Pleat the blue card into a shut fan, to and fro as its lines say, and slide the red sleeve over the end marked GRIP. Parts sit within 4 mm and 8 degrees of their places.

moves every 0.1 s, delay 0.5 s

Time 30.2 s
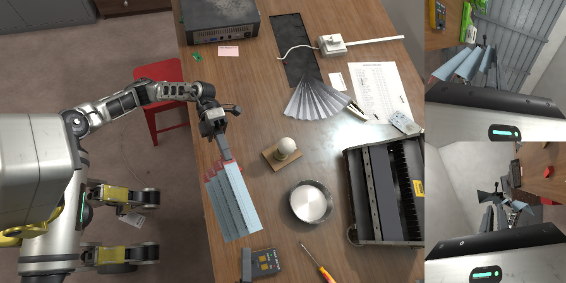C569 R527685249501494600499600506009e462720184 L514675302540500408508400504000e439716379

R508502490500504501500 L502499491499496502500
R503501496500502500500 L501499497
L500500499500499500500
hold
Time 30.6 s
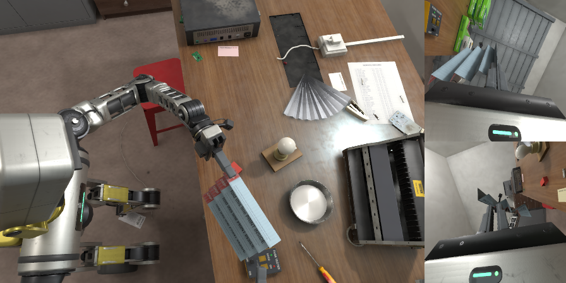C569 R536686238507492599498600509009e465716183 L516674291556500417513401509000e441711381

hold
hold
R502500502500505499540
R503501504501511499540e488516498
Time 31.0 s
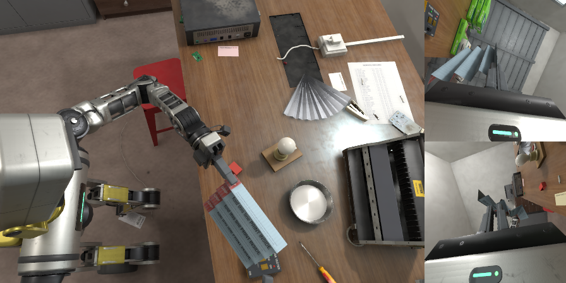C569 R538687236510491599498600509009e465716182 L517674289559500420514401510000e443711379

R504502505502514498540
R505502506503516497540
R505501506503517497540
R504502506502517498518
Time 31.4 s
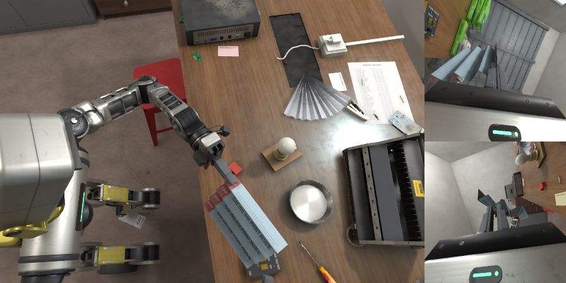C569 R539687236513491599499600509026e464717182 L517674289560500420514401510000e443711379

R504502505502517498500
R504502505502518497500
R504502505503518497500
R503502506503517498500
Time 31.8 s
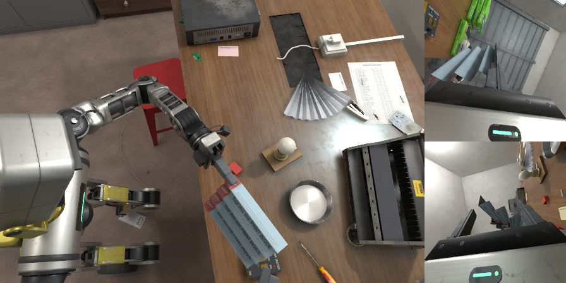C569 R540688239535487593505599512106e456726181 L517674289560500420514401510000e443711379

R500502510502516498500e488507498
R495501515502515498500e490507501
R486500524502510498500e491514512
R478500532e491523529
